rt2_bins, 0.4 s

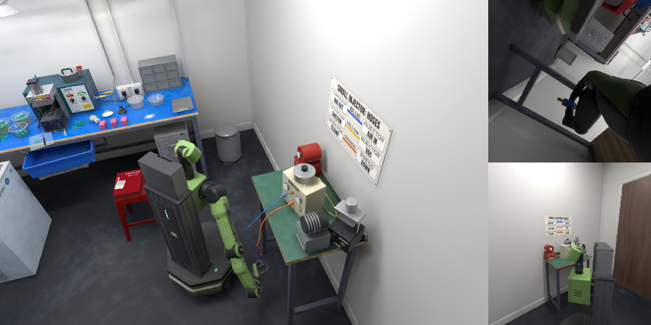R 105 -469 325, 95 -31 -3, 31 95 0, 2, tips 17 34 106, 19 57 107, 6 45 64, -10 41 58. Base. Camera -827 -1073 2131, 61 46 -65, 55 -83 -7

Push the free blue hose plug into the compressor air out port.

0 115 137 133 176 143 138 254 128 129 127 128 126 128 128 128 127 128 129 127 128 128 128
